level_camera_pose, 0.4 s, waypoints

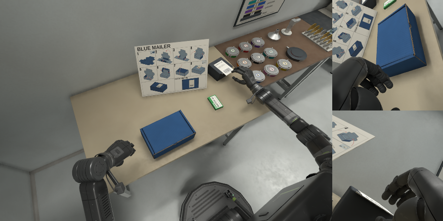R 437 806 740, -53 47 71, -28 -88 38, 28, tips 15 25 124, 21 69 125, 4 69 125, -12 69 121, -27 71 109. L -161 718 192, -11 99 9, -63 0 -77, 34, tips 15 -22 124, 21 -71 125, 4 -71 126, -12 -72 121, -28 -74 109. Base. Camera 885, 1 86 51, 100 -1 0
R609701435447547571472412538028t500500500i500500500m500500500r500500500l500500500 L460680298489599509437500423034t500500500i500500500m500500500r500500500l500500500 B500500500

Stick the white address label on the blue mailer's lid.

R604703441446542573475409534029m500501500l500501500
